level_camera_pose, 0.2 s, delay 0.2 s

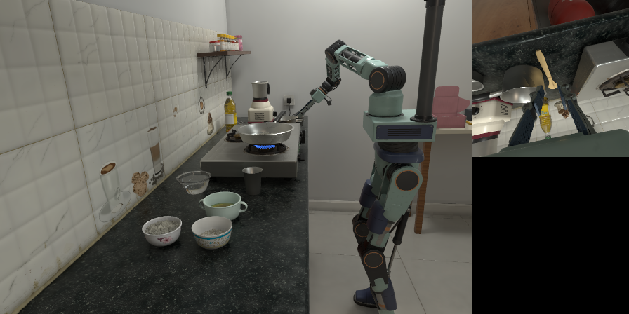R 380 372 2040, -70 71 9, -13 0 -99, 34. Base. Camera 501, -2 29 96, 100 6 0
R595593760430571509487500401034 B500500500

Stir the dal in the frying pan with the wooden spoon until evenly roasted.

R592610763430571508488500401034
